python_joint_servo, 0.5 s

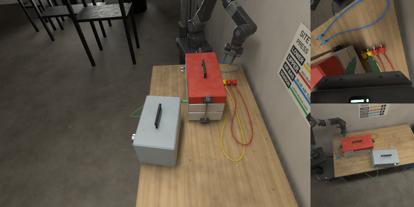R joints -15 38 77 -8 74 -129, 566 43 1020, -12 -16 -98, 53 82 -20, 37. Torso joints 482. Base. Camera 1523 -561 1800, -68 5 -73, 19 98 -10
arm.servo_j([-0.268, 0.665, 1.350, -0.131, 1.288, -2.248])
arm.gripper.move(0.037)
torso.move(0.482)
base.move(0.000, 0.000, 0.000)

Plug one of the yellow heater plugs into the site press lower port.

arm.servo_j([-0.251, 0.806, 1.400, -0.208, 1.157, -2.570])
